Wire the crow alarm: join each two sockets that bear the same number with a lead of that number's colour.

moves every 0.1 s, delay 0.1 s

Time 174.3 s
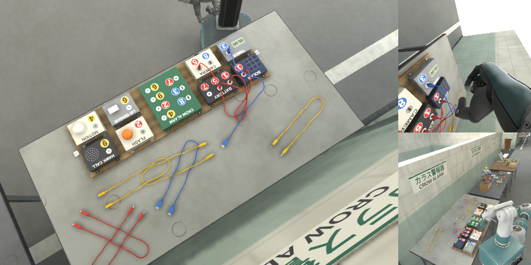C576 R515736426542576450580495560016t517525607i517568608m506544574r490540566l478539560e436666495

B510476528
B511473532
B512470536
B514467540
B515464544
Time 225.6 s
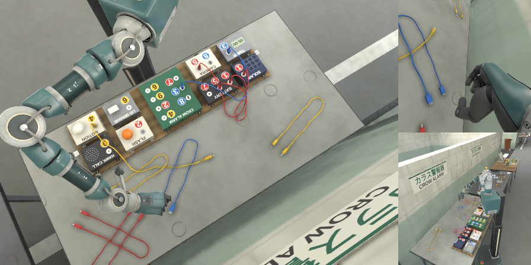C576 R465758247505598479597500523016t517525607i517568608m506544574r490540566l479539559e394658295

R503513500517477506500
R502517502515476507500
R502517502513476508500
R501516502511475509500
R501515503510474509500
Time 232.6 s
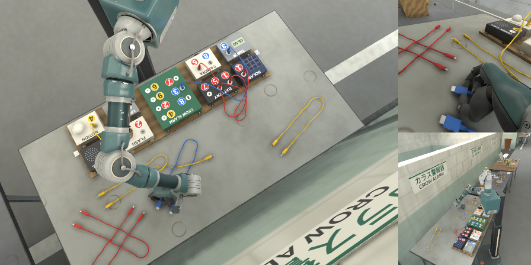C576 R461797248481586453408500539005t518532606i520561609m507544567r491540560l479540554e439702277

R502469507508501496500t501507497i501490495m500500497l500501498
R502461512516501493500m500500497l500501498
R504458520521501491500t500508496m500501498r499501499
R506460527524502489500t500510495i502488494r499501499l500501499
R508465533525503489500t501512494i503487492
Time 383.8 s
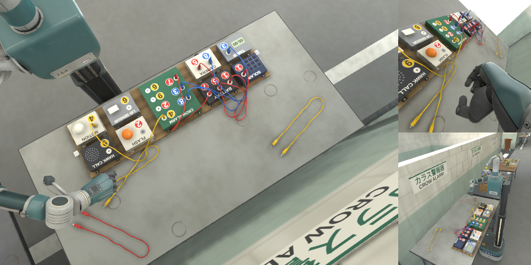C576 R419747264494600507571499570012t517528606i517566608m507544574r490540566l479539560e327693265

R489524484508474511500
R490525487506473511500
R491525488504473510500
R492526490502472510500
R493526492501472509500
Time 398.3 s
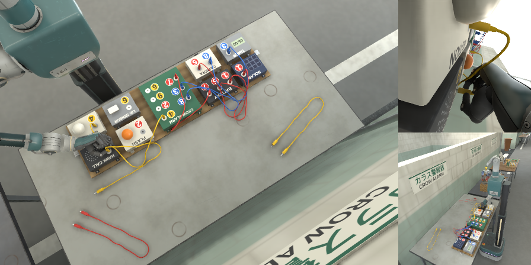C576 R409781300572546448562492578000t512537605i519556608m507545563r489543555l478542551e299705303

R499509500
R499509500
hold
hold
R499507500
R499504500
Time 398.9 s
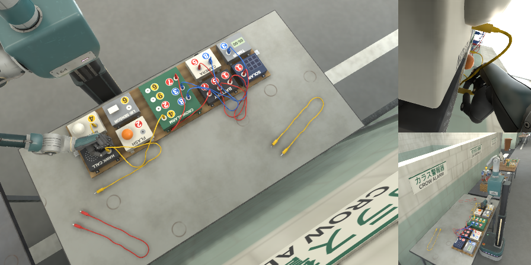C576 R409782299572546448562490578000t512537605i519556608m507545563r489543555l478542551e299705303

R499502500
R499500500t506518489i504481487
Rt502506497i501493497
Rt499500500i500500499
Rt499499500i500501500
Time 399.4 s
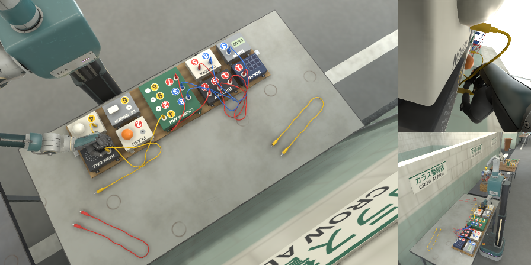C576 R408782300572547448562491578000t513536605i519556609m507545563r489543555l478542551e299705303

Rt500498499i500501499
Rt500497499i500501499
Rt501494500i500506499m500499502r500499501l500499501
R501500500t503494501i499506499m500499506r501497503l501497503
Rt504498502i499505500m500498507r500499505l500499504
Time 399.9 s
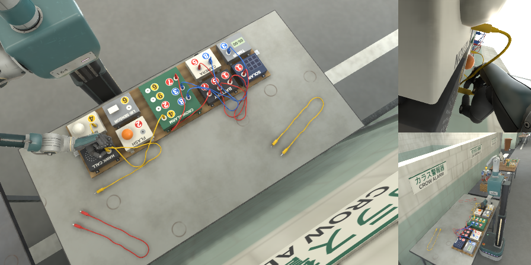C576 R408782299571547448562491578007t513531605i518562608m507544564r489542556l478541551e298705303

Ri499501500m500499507r500499504l501498504
R500499502t502499501i500501501m499500506r500500507l501500505
R492494508i500501500e494490499
R483487512500500501500l501500503
R478477505503501504500m500500501r500500502l500500502
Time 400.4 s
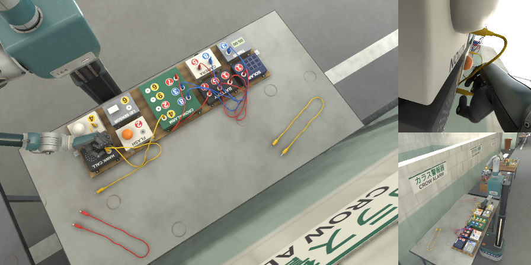C576 R406780301571547448562491578011t517529607i518565608m506543573r490541564l479539558e298703303

R476470493507503508500t501500500
R469473483511504514500
R466481480513505517500
R477491486509504512500
R492497495
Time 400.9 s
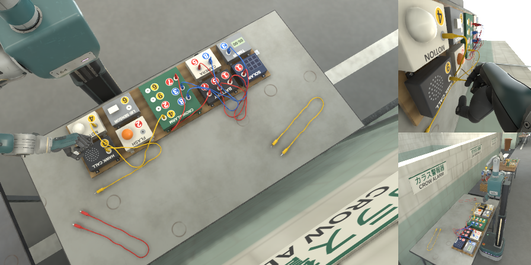C576 R389769295556569454568493573011t517528607i518566608m506543574r490541566l478539559e291679294

hold
hold
hold
hold
B500499503
B499498512
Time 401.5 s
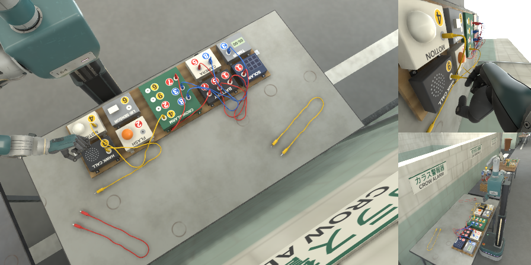C576 R389769295555570454569493572011t518528607i518566608m506543574r490541566l478539559e291676293

B498495526
B498492541
B498489553
B497487562
B496485568
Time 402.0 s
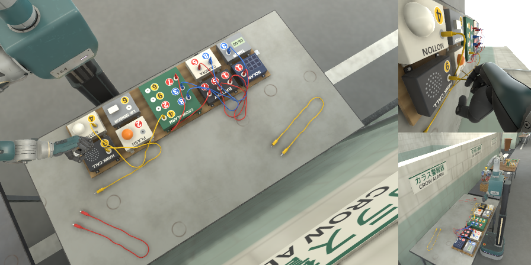C576 R394769294560570460561493579011t518528607i518566608m506543574r490541566l478539559e297676281

B496485573
B496485575
B497485575
B497485572
B497486566
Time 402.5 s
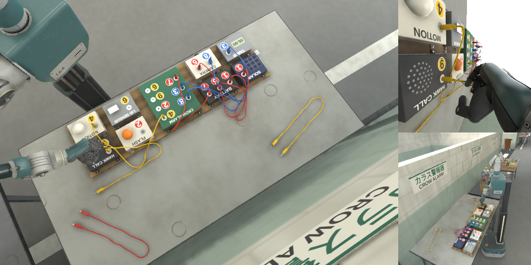C576 R406769294568570478537493593011t518528607i518566608m506543574r490541566l478539559e316676256

B497488557
B498491547
B498494535
B499496521
B499498508
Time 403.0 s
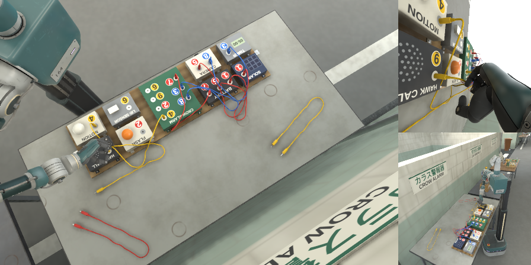C576 R415769297571570492518493598011t518528607i518566608m506543574r490541566l478539559e334676242

hold
hold
hold
hold
R495499490501501506500
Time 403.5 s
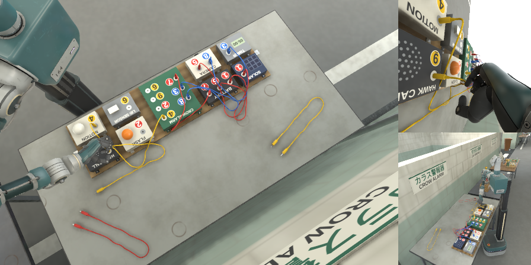C576 R415769297571570493517493598011t518528607i518566608m506543574r490541566l478539559e335676241

R490498479502502512500
R488497473502503515500
R488499474502504515500
R488500475502504515500
R488501476503503514500
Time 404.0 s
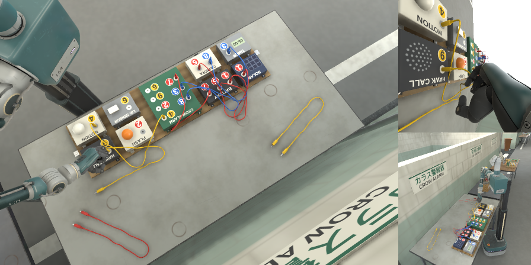C576 R410769286556582493521494598011t518528607i518566608m506543574r490541566l478539559e339665238

R488501476503503515500
R486503469504504518500
R483506461505505523500
R480509456507506525500
R479511455507506526500
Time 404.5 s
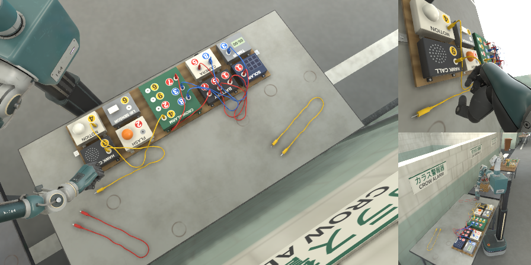C576 R402771270527596496529496596011t518528607i518566608m506543574r490541566l478539559e342657236

R480513456507506525500
R479516456508506525500
R479520458509506525500
R480524461509505525500
R485526470508504523500
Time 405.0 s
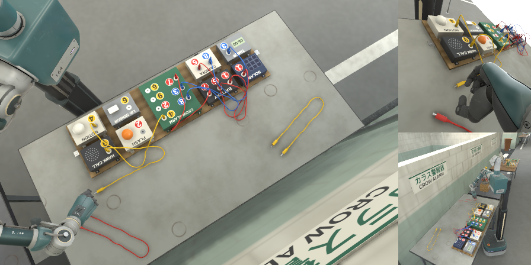C576 R389779245482598510540498592011t518528607i518566608m506543574r490541566l478539559e338677240

R491527480507503519500
R496524490505502512500
R499519497503501506500
R500511501
R501504502500499500500
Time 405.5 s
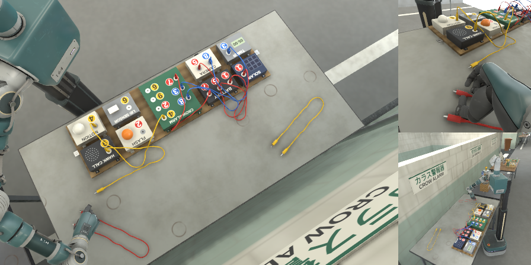C576 R383792235456587523545500589011t518528607i518566608m506543574r490541566l478539559e350702245

hold
hold
R500499502500500500500
R501500503500499500500
R502502504500498500500
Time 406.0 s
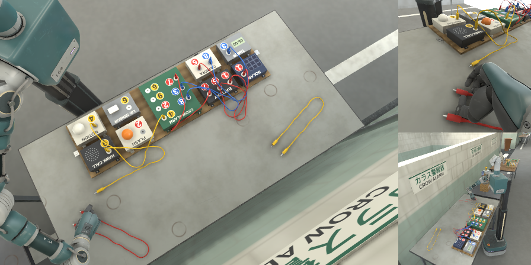C576 R384793235455586523545500589011t518528607i518566608m506543574r490541566l478539559e352703245

R502503505500497500500
R502503506499497500500
R501504505499497500500
R499504503
R499504502
